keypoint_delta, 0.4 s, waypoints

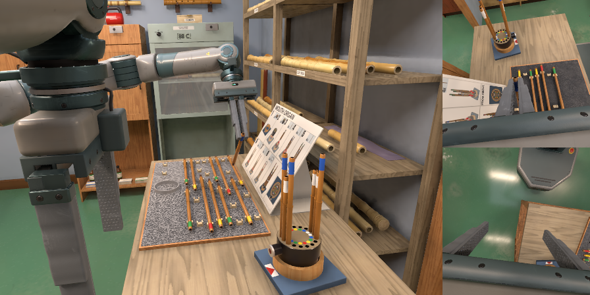R -140 211 278, 0 100 0, -14 0 99, 128. L 53 243 850, 12 82 -56, -98 2 -18, 9. Base. Camera 489, -1 31 95, 100 3 0

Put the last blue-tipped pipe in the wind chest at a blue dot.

R500500500500501500500500500 L564479401526415428508415426 B500500500
